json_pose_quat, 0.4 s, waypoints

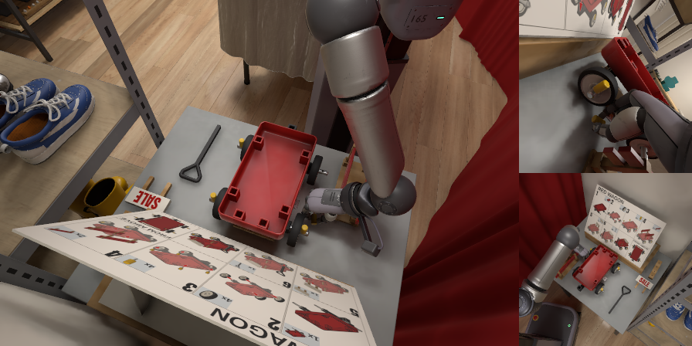R 447 -252 33, -4 -3 -100, -42 -91 4, 3, tips 13 29 104, 13 50 105, 6 37 53, -9 36 47. Base. Camera 693 -387 653, -51 3 -86, 7 100 0
{"arm": {"position": [0.447, -0.252, 0.033], "rotation": [0.019, 0.977, -0.213, -0.016], "gripper": 0.003, "thumb": [0.013, 0.029, 0.104], "index": [0.013, 0.050, 0.105], "middle": [0.006, 0.037, 0.053], "ring": [-0.009, 0.036, 0.047]}, "base": [0.000, 0.000, 0.000]}

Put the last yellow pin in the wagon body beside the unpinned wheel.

{"arm": {"position": [0.455, -0.246, 0.103], "rotation": [0.018, 0.985, -0.171, -0.016], "gripper": 0.000, "thumb": [0.013, 0.036, 0.102], "index": [0.014, 0.043, 0.103], "middle": [0.005, 0.037, 0.053]}}
